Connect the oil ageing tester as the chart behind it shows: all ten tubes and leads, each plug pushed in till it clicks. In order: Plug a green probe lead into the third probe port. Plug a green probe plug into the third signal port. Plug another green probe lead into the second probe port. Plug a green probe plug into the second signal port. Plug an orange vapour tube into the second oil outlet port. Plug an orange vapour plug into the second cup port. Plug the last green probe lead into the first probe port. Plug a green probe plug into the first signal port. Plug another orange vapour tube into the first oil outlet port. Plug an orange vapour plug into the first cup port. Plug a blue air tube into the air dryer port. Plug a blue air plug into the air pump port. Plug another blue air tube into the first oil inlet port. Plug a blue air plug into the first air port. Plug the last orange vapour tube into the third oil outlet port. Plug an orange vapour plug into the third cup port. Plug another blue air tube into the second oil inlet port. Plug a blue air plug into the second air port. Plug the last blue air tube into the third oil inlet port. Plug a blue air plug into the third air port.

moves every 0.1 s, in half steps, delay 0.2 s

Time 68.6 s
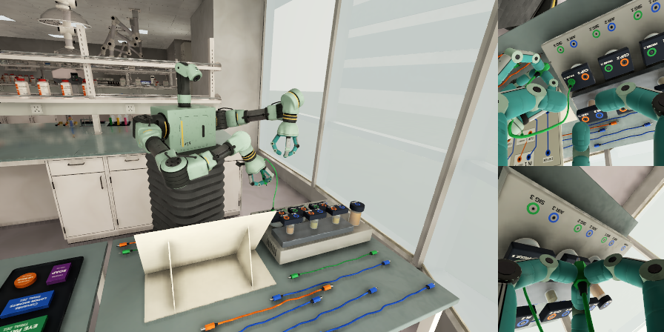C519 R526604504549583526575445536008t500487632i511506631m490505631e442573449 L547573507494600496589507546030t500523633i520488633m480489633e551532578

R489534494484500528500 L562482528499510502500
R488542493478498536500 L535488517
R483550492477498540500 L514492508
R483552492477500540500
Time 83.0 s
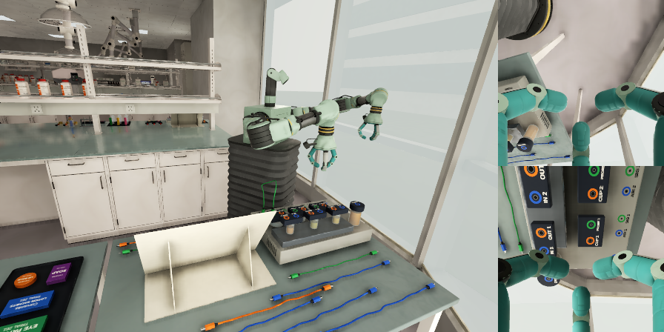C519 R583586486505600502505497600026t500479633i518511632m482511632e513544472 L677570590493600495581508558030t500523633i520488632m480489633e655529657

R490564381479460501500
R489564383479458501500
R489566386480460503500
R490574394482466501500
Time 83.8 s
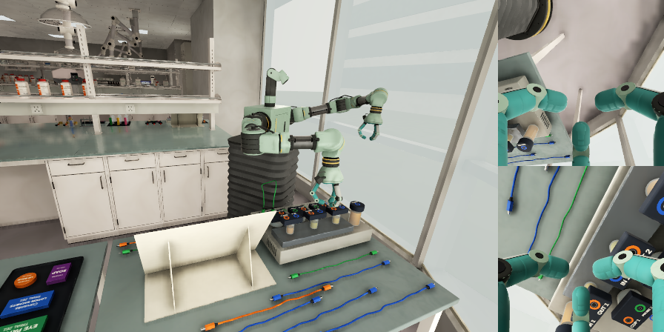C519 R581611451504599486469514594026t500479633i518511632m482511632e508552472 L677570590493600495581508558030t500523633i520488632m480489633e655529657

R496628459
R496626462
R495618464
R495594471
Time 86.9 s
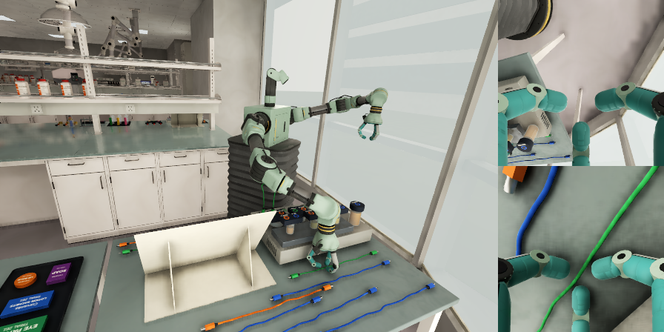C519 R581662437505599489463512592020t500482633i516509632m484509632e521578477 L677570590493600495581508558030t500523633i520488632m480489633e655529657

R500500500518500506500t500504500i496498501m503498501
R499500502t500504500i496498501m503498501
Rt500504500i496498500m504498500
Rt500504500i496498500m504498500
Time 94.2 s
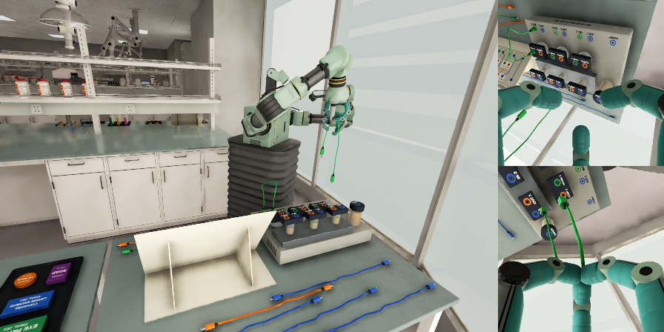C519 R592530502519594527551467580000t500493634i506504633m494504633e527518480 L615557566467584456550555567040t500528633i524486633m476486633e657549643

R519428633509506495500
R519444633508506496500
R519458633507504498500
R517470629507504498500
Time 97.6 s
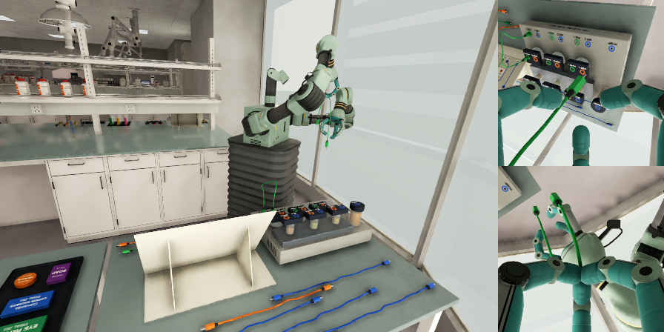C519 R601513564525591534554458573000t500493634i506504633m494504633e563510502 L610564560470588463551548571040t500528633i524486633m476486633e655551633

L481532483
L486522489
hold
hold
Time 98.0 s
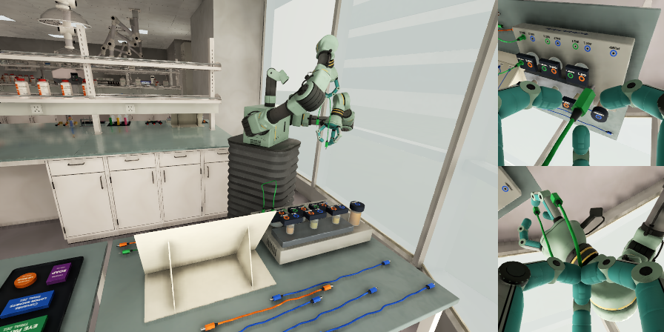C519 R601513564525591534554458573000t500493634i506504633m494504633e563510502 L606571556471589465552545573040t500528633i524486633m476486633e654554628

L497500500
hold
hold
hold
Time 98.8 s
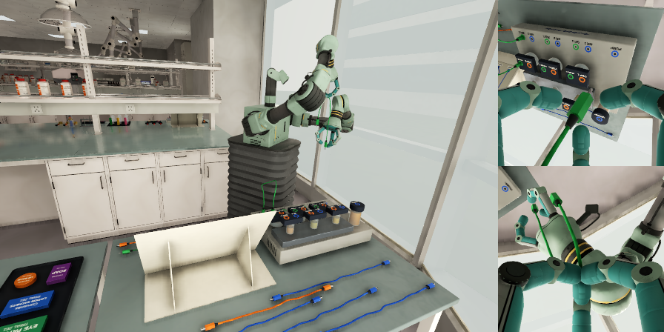C519 R601513564525591534554458573000t500493634i506504633m494504633e563510502 L606573555471589465552545573038t500527633i524486633m476487633e654555628

L494494505t500497500i496503500m505503500
Lt500497500i496503500m505503500
Li496503500m505503500
Lt500497500i495502500m505503500
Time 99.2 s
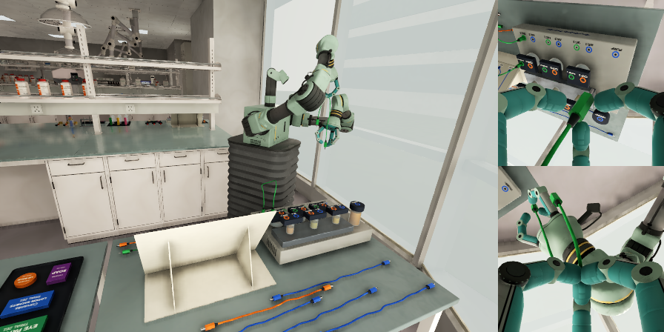C519 R601513564525591534554458573000t500493634i506504633m494504633e563510502 L605572556471589465552545572027t500522633i519489633m482490633e654554628

Lt500496500i495502500m505503500
Lt500496500i495502500m505503500
Lt500496500i496503500m505503500
Lt500495500i496503500m505503500
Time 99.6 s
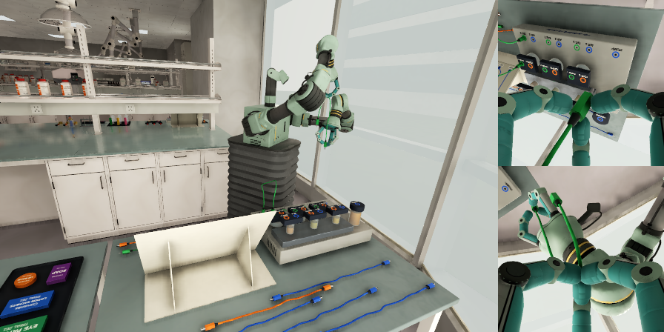C519 R601513564525591534554458573000t500493634i506504633m494504633e563510502 L605572556471589465552545573016t500518633i514492633m488493633e654554628

Lt500500499i499501499m501501499
Lt500494495i491505493m509505492
Lt500488490i483509485m517509484
Lt500484488i479512480m521512479
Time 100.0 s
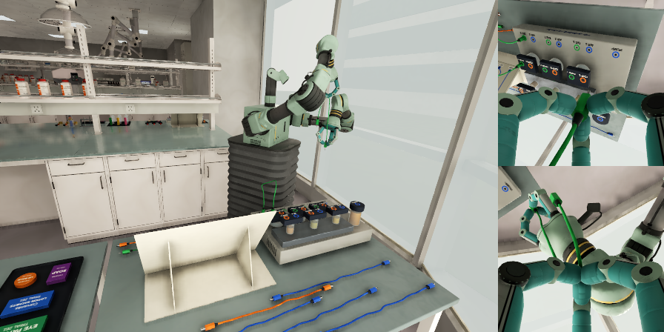C519 R601513564525591534554458573000t500493634i506504633m494504633e563510502 L605572556471589465552545572010t500515633i512494633m490495633e654554628

Li480510483m520511481
Li481510484m520511482 B500500498
B502499489
B504499476
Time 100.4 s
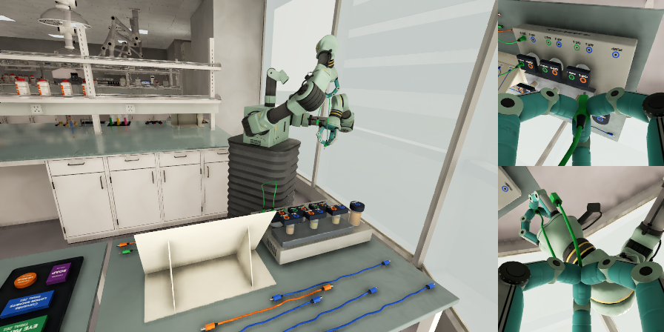C519 R601513564525591534554458573000t500493634i506504633m494504633e563510502 L605572556471589465552545572008t500514632i510494631m491495632e654554628

B507498462
B509498449
B511496438
B512496429
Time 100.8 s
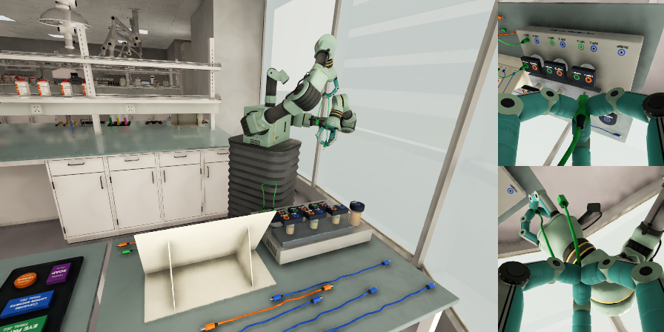C519 R598513556528591531561458567000t500493634i506504633m494504633e554510498 L601572548467589468558546567008t500514632i510494631m491495632e656554614

B513495423
B513496419
B514495418
B514495419
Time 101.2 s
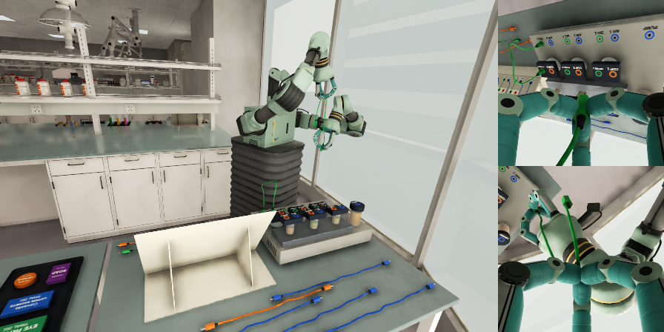C519 R589513540533591526572458555000t500493634i506504633m494504633e532510491 L590572532462589474569546556008t500514632i510494631m491495632e656554584

B513495423
B511496429
B510497438
B509498449
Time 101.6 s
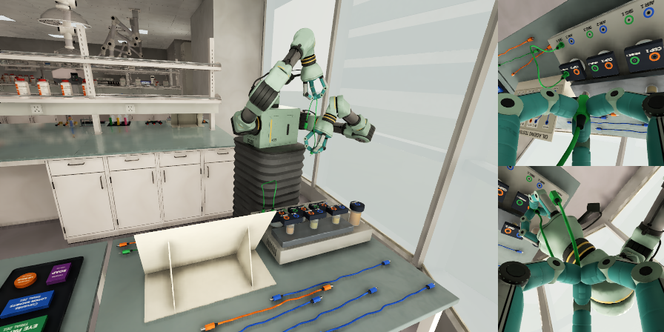C519 R574513524538591518582458538000t500493634i506504633m495504633e509510489 L574572516458589483580545539008t500514632i510494631m491495632e650554553

B507498461
B504499475
B502499489
hold
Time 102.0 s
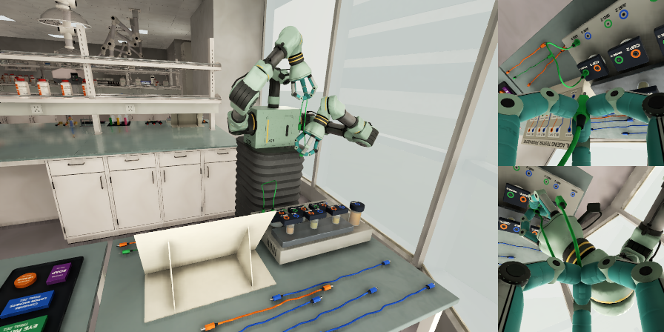C519 R563513517540591513587458526000t500493634i506504633m495504633e496510490 L562572508456589489585545528008t500514632i510494631m491495632e644554537

hold
hold
Lt500485488i481509485
hold
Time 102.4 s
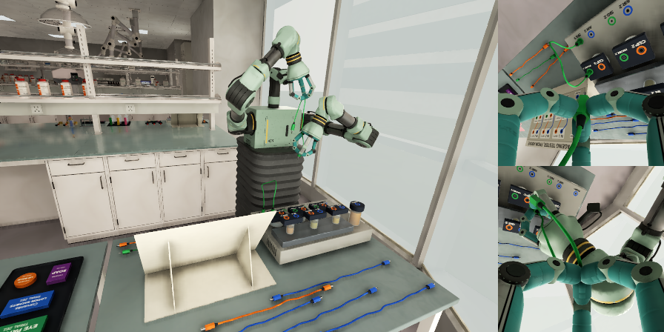C519 R563513516540591512587458526000t500493634i506504633m495504633e495510490 L561572508456589490585545527008t500514632i510494631m491495632e643554536

hold
hold
hold
hold
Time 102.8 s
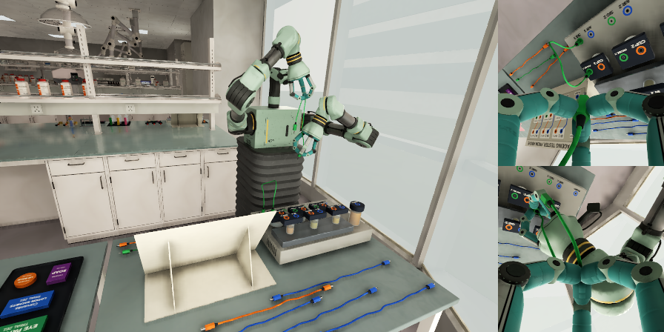C519 R563513516540591512587458526000t500493634i506504633m495504633e495510490 L561572508456589490585545527008t500514632i510494631m491495632e644554536

hold
hold
hold
hold
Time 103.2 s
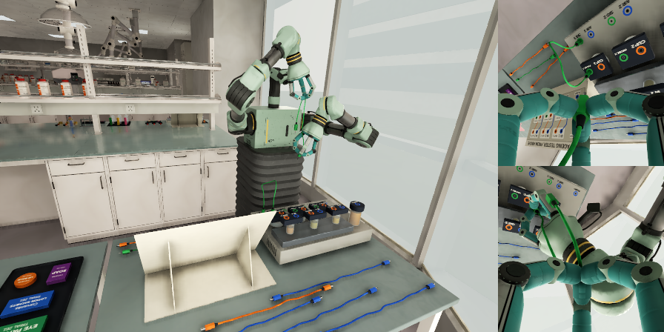C519 R563513516540591512587458526000t500493634i506504633m495504633e495510490 L561572508456589490585545527008t500514632i510494631m491495632e644554536

hold
hold
hold
hold
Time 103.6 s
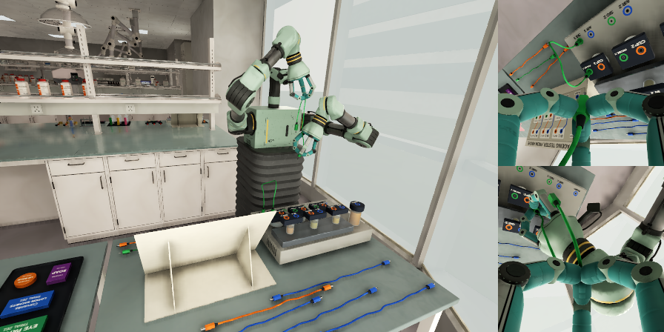C519 R563513516540591512587458526000t500493634i506504633m495504633e495510490 L561572508456589490585545527008t500514632i510494631m491495632e644554536

Lt500484487i481509486
R499500502 L499500502
R493512500 L501512496501500496500
R486528495 L501530488501500488500
R474556488500502500500 L504558475505500476500
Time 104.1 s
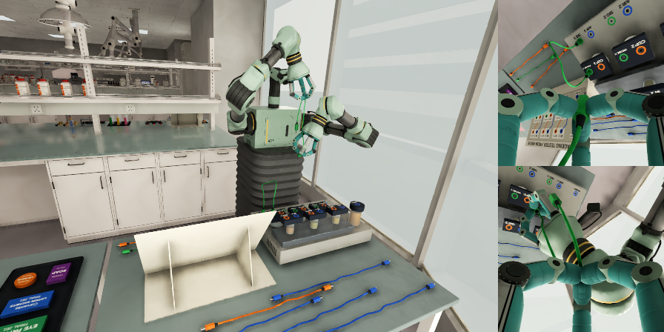C519 R563513516540591512587458526000t500493634i506504633m495504633e495510490 L561572508456589490585545527008t500514632i510494631m491495632e643554536

R463580479 L505584464507502468500
R455600473500504500500 L507604455509502462500
R449610471 L508616453508502460500
R448614470500504500500t500518484 L508622460507500468500
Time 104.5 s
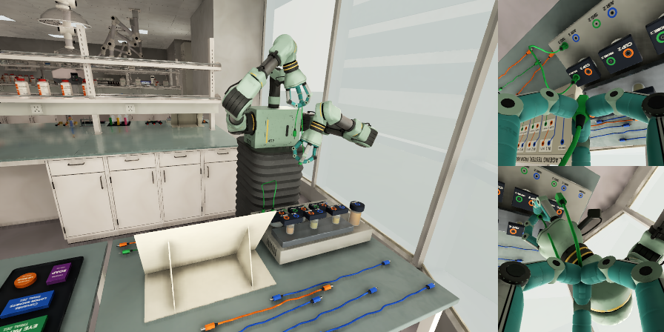C519 R557527512540591512587458524000t500493634i506503633m495504633e490520485 L563587502472596494592528528008t500514632i510494631m491495632e640553534

R448614473 L507626468504500475500
R448612473500504500500 L504628475
R451612472e427606497 L499622482500500493500
R451610472499504502500 L487608485
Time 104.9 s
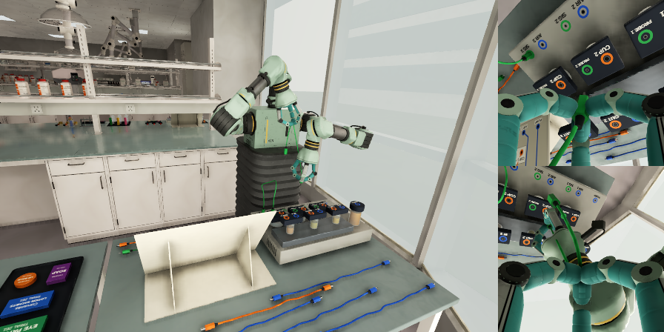C519 R550544507541591511588458523000t500493634i506503633m495504634e479537481 L564604496485599497595516528008t500513632i510493631m491495632e634558531

R451608472499504502500t500519484i478487477m522487476 L478590486
R448608473m522487476 L474564488
R448610473500504500500t500519483 L476540492
R449614471 L484518498
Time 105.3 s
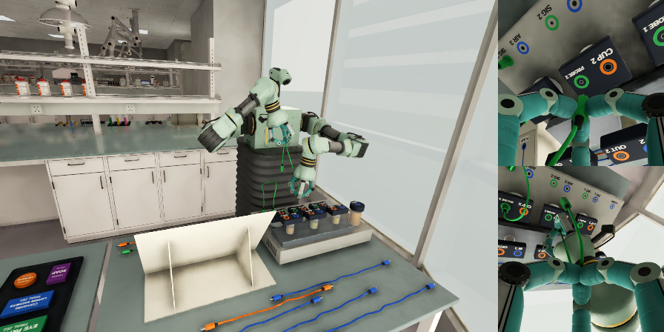C519 R542562502541591510588458521000t500493634i505503633m495504634e467553483 L561619493486599497595514528008t500513632i510493631m491495632e630567530

R451614472500504500500
R454612472
R457604474499504502500
R465584480
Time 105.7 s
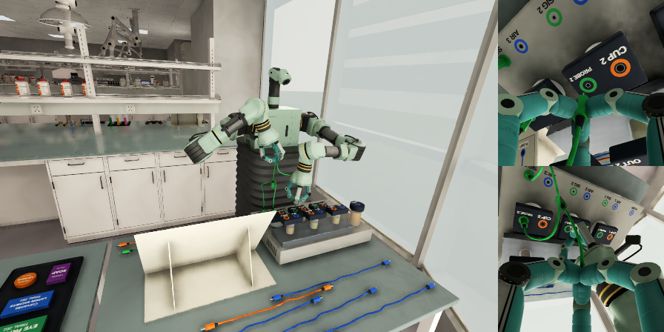C519 R533583496542590510588457519000t500493634i505504633m494504634e452567489 L559622492486599497595514528008t500513632i510493631m491495632e628569529

R474558488
R486530495
R496512499
hold
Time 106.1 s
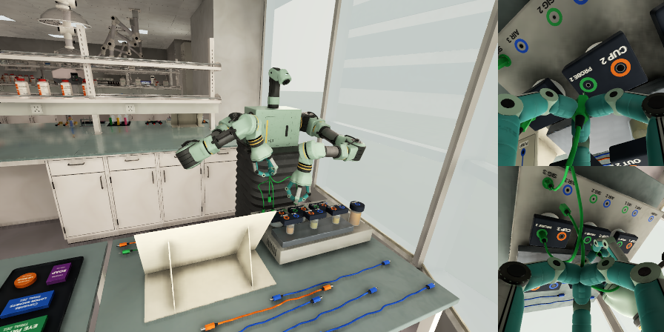C519 R529593494541591509589458518000t500493634i505504633m494504634e444573495 L559622492486599497595515528008t500513632i510493631m491495632e629569529

hold
hold
hold
hold
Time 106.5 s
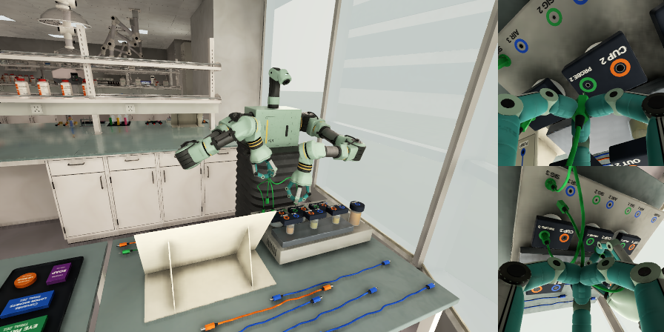C519 R529593494541591509589458518000t500493634i505504633m494504634e444573495 L559622492486599497595515528008t500513632i510493631m491495632e629569529

R502496504
R505496504
L503496502
hold
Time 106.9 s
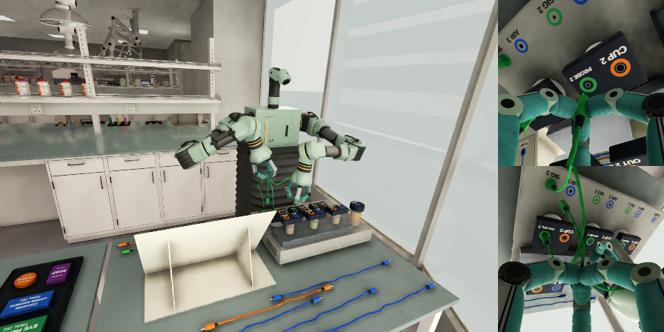C519 R529593494541591509589458518000t500493634i505504633m494504634e444573495 L559622492486599497595515528008t500513632i510493631m491495632e628569529

hold
hold
L500500503
L500506503498500499500
L502512501496500495500
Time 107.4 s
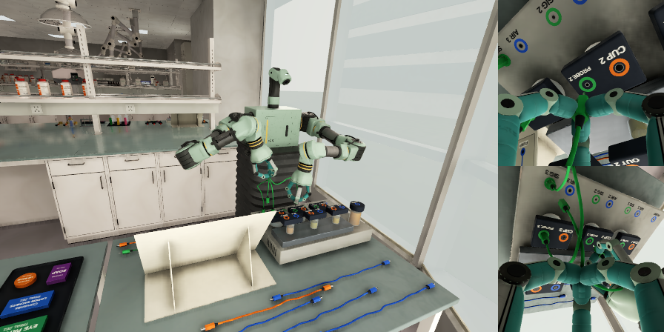C519 R529593494541591509589458518000t500493634i505504633m494504634e444573495 L560622492486599497595515528008t500513632i510493631m491495632e629569529

L502516501
L502516501
L500514503
L502514504
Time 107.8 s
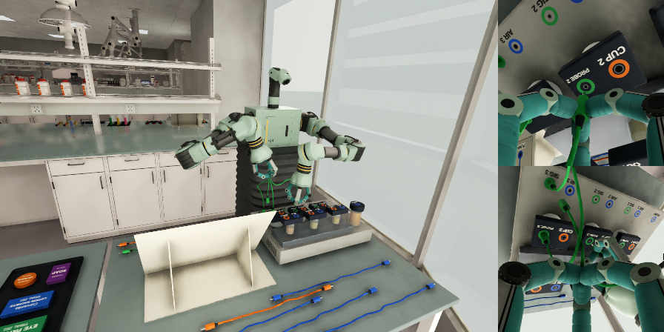C519 R529593494541591509589458518000t500493634i505504633m494504634e444573495 L560624492488599496595513528008t500513632i510493631m491495632e628570529

L502512504
L502512504
L502510501
L502510501
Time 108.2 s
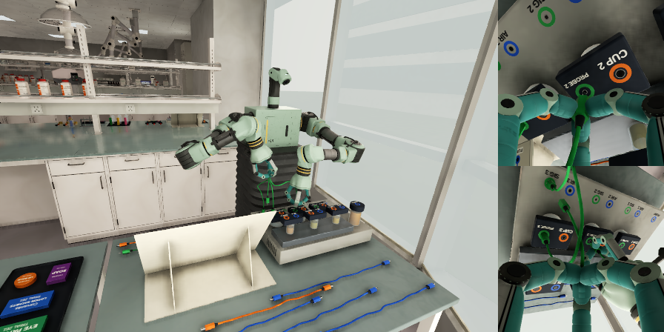C519 R529593494541591509589458518000t500493634i505504633m494504634e444573495 L560627492488599496595513528008t500513632i510493631m491495632e628572530

hold
hold
hold
L500510503
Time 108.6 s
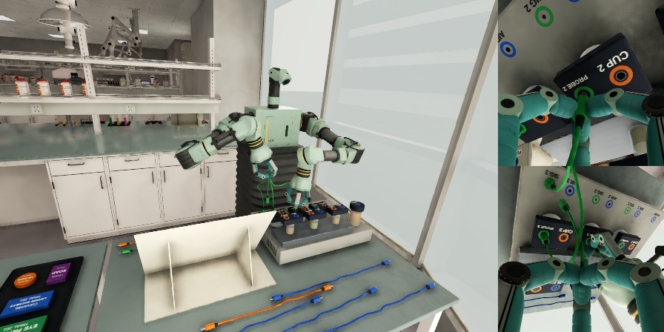C519 R529593494541591509589458518000t500493634i505504633m494504634e444573495 L560628492488599495595513528008t500513632i510493631m491495632e628572530

L500518503
L500524503
L500526503
hold
hold
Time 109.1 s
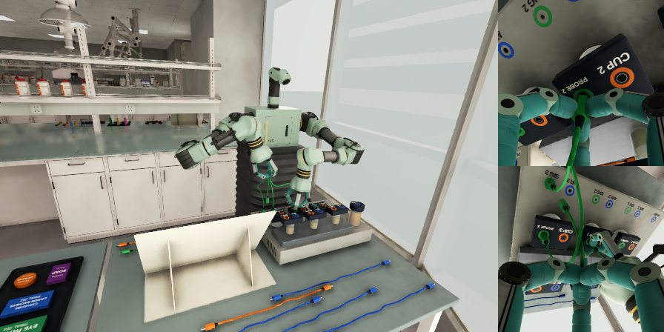C519 R529593494541591509589458518000t500493634i505504633m494504634e444573495 L560629492488599495595513528008t500513631i510493631m491495632e628574530

L502506504t500486490i481512482m520512481
L502500504
hold
hold
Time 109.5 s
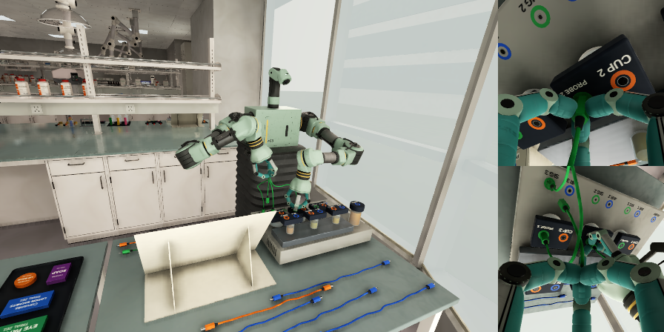C519 R529593494541591509589458518000t500493634i505504633m494504634e444573495 L560631492488599495595513528008t500513631i510493631m491495632e628574530

hold
Lt500489492i485509487m516509486
L502498504t500496497i494504496m506504496
Lt500501500i501500500m499500500
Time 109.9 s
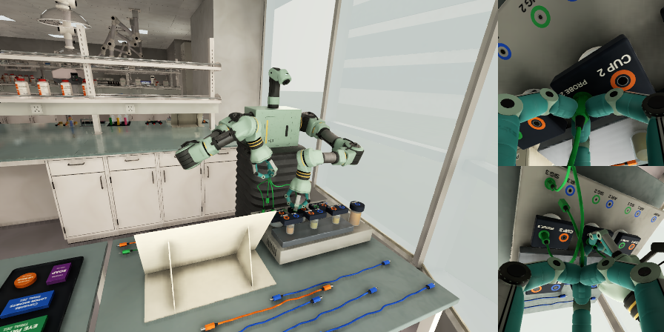C519 R529593494541591509589458518000t500493634i505504633m494504634e444573495 L560630492488599495595513528008t500514632i510494631m491495632e628574530

Lt500502500i502499500m498499500
Lt500504500i503498500m498498500
Lt500504500i503498500m497498500
Li504498501m494496500
hold
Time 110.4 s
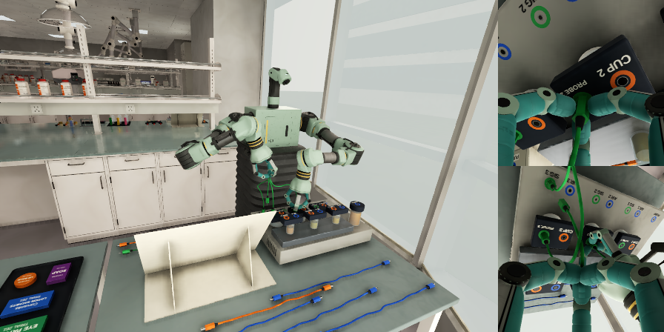C519 R529593494541591509589458518000t500493634i505504633m494504634e444573495 L560631492488599496595513528015t500517632i513492631m488493632e628574530

Lt500501501
hold
hold
hold
L500496503
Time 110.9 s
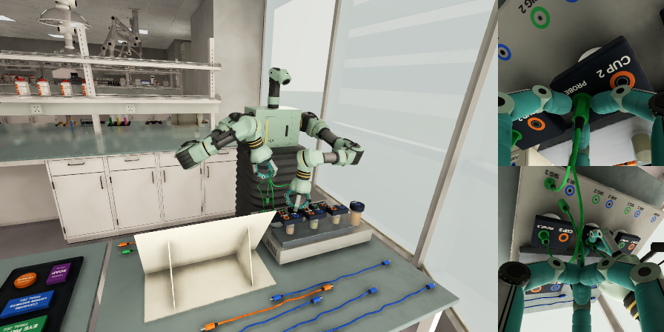C519 R529593494541591509589458518000t500493634i505504633m494504634e444573495 L560631492488599496595513528023t500520633i516491632m483490632e628574530

L500490503
L500484503
L505470504
L512460507
L531450512
L548444517
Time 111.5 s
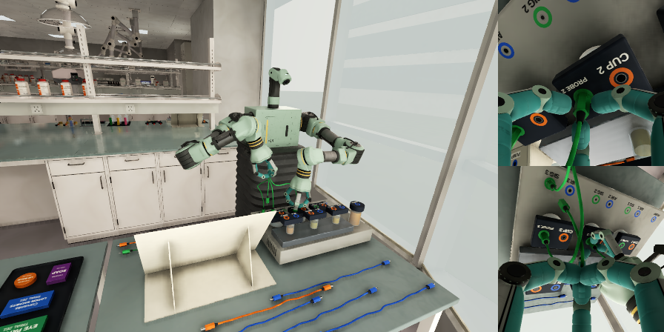C519 R529593494541591509589458518000t500493634i505504633m494504634e444573495 L560627492488599496595513528023t500520633i516491632m483490632e628572530

L554432519
R502496504 L549420518500500503500
R504494505 L533398513498500509500
R508492506 L518384509497500513500
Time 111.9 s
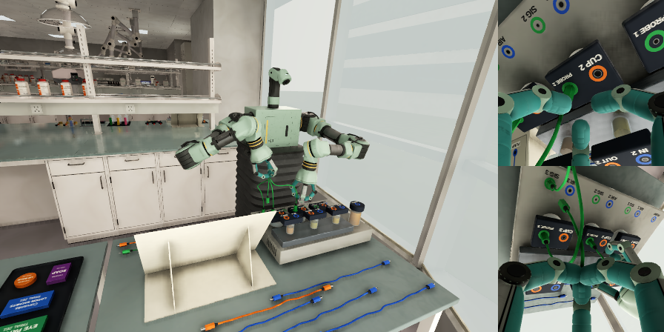C519 R529593494541591509589458518000t500493634i505504633m494504634e444573495 L568617494488599495595513528023t500520633i516491632m483490632e636565532

R517488511 L506382515494500521500
R526482515 L501396528492500527500
R537476521498500499500 L496428555492500534500
R548468527 L493460575490500540500
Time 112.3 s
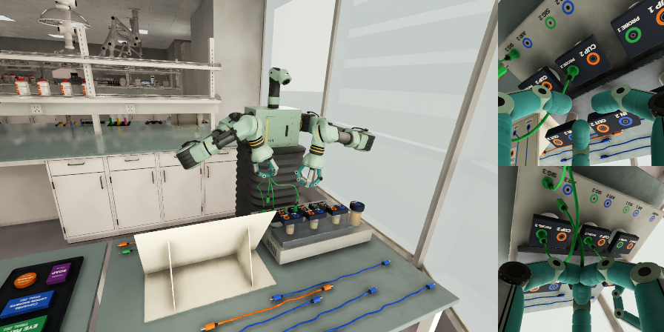C519 R531592495541591509589458518000t500493634i505504633m494504634e446573493 L569598497476597492593525528023t500520633i516491632m483490632e641558535

R557464531 L488486591488502541500
R562462535 L486498593488502541500
R564460534 L488502581490500535500
R563460533 L491502561495500526500
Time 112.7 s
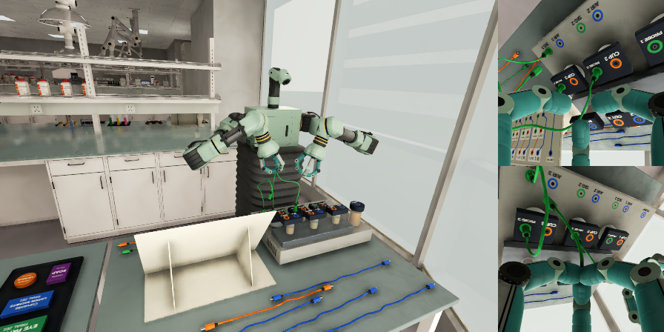C519 R539587499542591508589458519000t500493634i505504633m494504634e456571488 L567595508458590487586544525023t500519633i516491632m483490632e650568544

R561460532 L495502536496500515500
R555464530 L497500518
R548468527
R539472522
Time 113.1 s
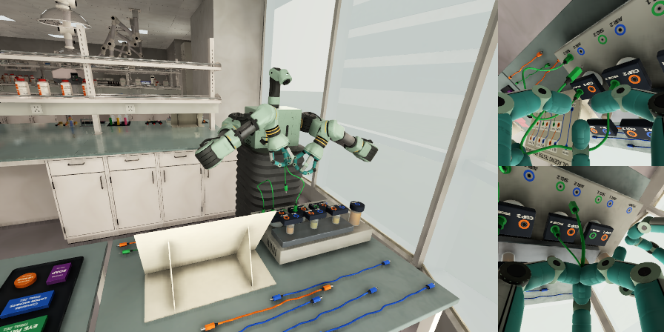C519 R550581504541591508589458519000t500493634i505504633m494504634e469567483 L566595516448584484580555524023t500519633i516491632m483490632e654576550

R527480518
R517486513
hold
hold
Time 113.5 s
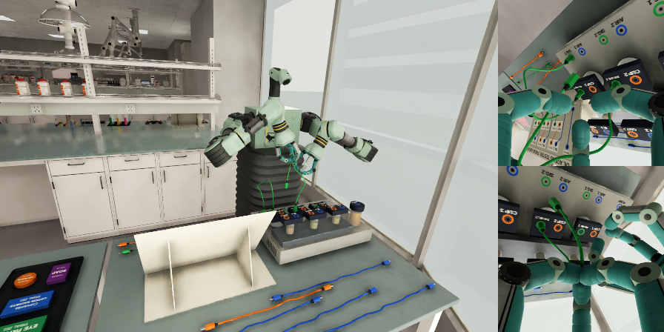C519 R554578506541591508589458518000t500493634i505504633m494504634e477564481 L566595516448584484580555524023t500519633i516491632m483490632e654576550

hold
R500498503
hold
hold
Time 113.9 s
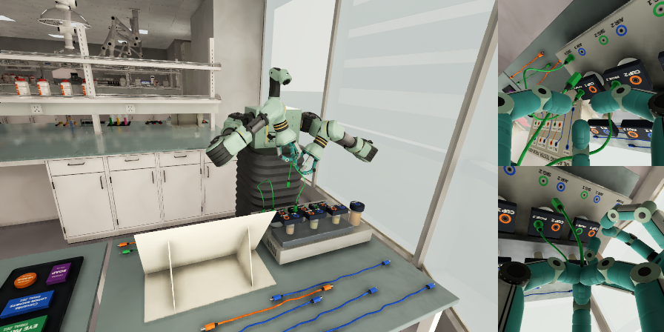C519 R555577507542591508589458519000t500493634i505504633m494504634e477564481 L566595516448584484580555524023t500519633i516491632m483490632e654576550

hold
L499498502
hold
hold
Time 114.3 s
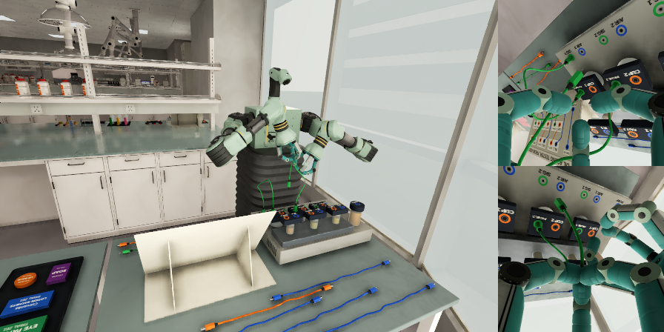C519 R555578507542591508589458519000t500493634i505504633m494504634e477564481 L566595516448584484580555524023t500519633i516491632m483490632e654576550

L499498502
R499498502
hold
L498500503t500504500i504498501m497498501
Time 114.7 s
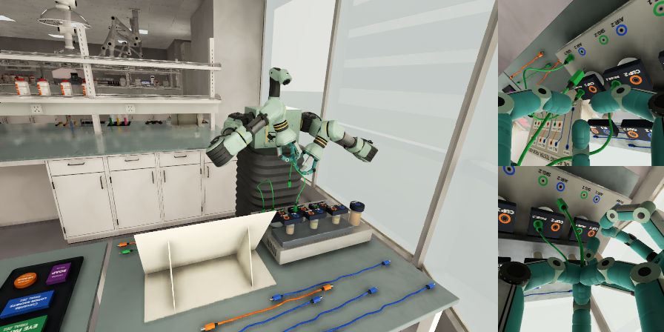C519 R555578507542591508589458519000t500493634i505504633m494504634e477564481 L565595516448584484580555524023t500519633i516491632m483490632e654576550

L492506501t500508500i507496501m494497501
L484514501t500507500
L471528495501500498500m496498500
L460540492
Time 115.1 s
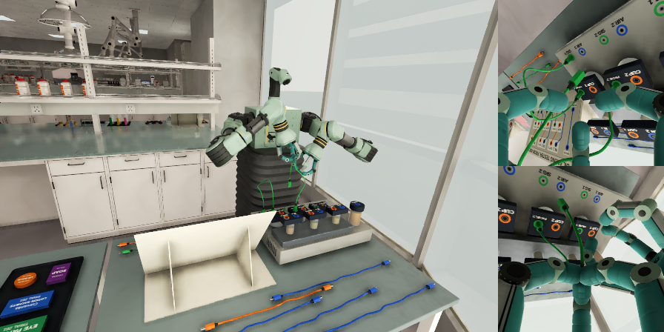C519 R555578507542591508589458519000t500493634i505504633m494504634e477564481 L565596516448584484580555524035t500526633i521488633m478488633e653577549

L455548490501500498500
L455548490501500498500
L460544492
L466536494
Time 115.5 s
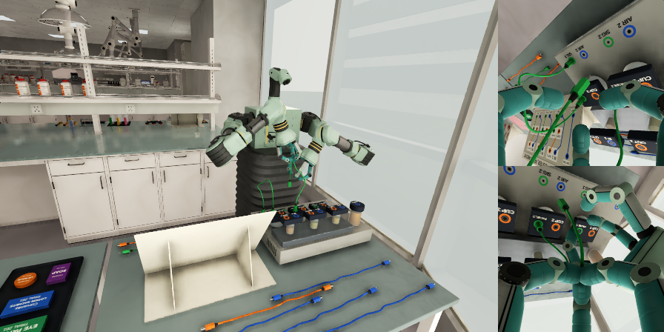C519 R555578506542591508589458519000t500493634i505504633m494504634e477564481 L557605514449584485581554524038t500527633i523487633m477487633e648582546

L475528496
L483518499
L490510500
hold
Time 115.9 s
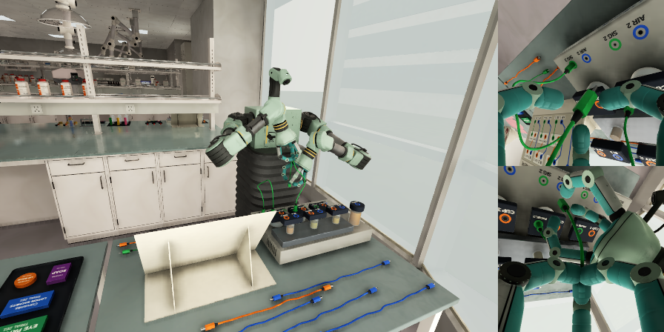C519 R555578506542591508589458519000t500493634i505504633m494504634e477564481 L554609513449585485581553524038t500527633i523487633m477487633e644585545

hold
hold
L502498504t500495500i496502500m504502500
L504498505t500494500i495503500m505503500
hold
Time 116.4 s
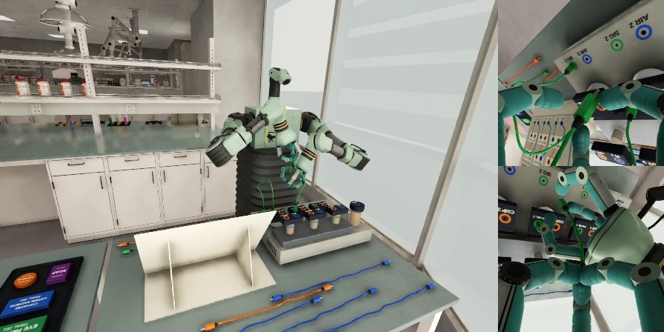C519 R555578506542591508589458519000t500493634i505504633m494504634e477564481 L553610513449585485581553524034t500525633i521488633m478487633e644586545

Lt500497500i495503499m505503500
Lt500497500i495503499m505503500
Lt500497500i495503500m505503500
Lt500496500i496502500m505503500
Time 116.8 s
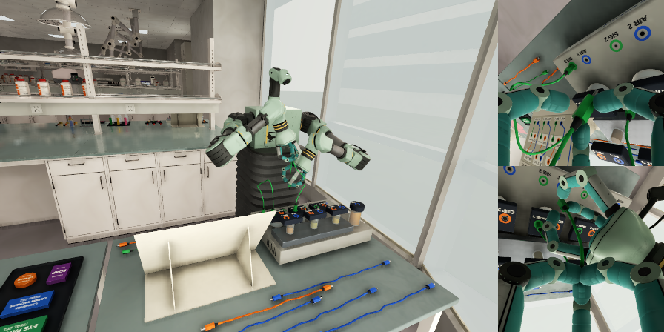C519 R555578507542591508589458519000t500493634i505504633m494504634e477564481 L553610513449585485581553524021t500520633i515491633m484491633e644586545

Lt500496500i496502500m505503500
Lt500496500i495503500m505503500
Lt500495500m505503500
Lt500498498i496502497m505502497
